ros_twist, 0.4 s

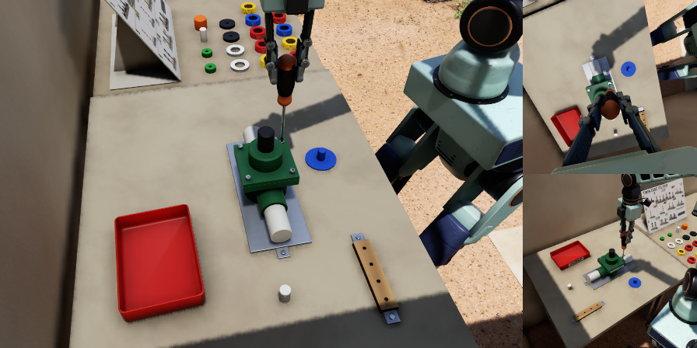R 419 -69 267, 0 0 -100, -97 26 0, 32. Base. Camera 726 516 717, -27 -62 -74, -92 40 1

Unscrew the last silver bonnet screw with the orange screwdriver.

twist: {linear: {x: -0.003, y: -0.002, z: 0.003}, angular: {x: 0.00, y: 0.01, z: 2.09}}
gripper: {position: 0.024}
cmd_vel: {linear: {x: 0.000, y: 0.000}, angular: {z: 0.000}}
